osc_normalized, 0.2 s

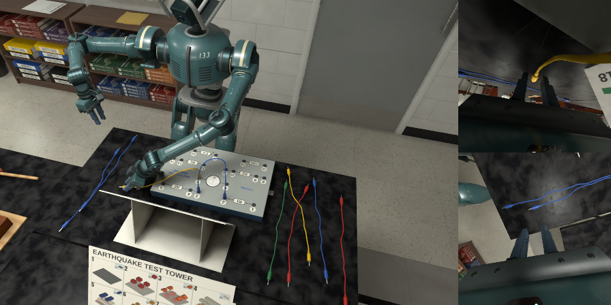R 361 -340 990, 1 15 -99, 100 -8 0, 26. L 543 -158 819, 17 -63 -76, 97 26 0, 26. Base. Camera 1206 442 1883, -66 -16 -73, -26 97 2

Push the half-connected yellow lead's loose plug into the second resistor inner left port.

[0.000, 0.000, 0.000, 0.000, 0.000, 0.000, 0.53, 0.002, -0.006, -0.010, 0.000, 0.000, 0.000, 0.52, 0.000, 0.000, 0.000]
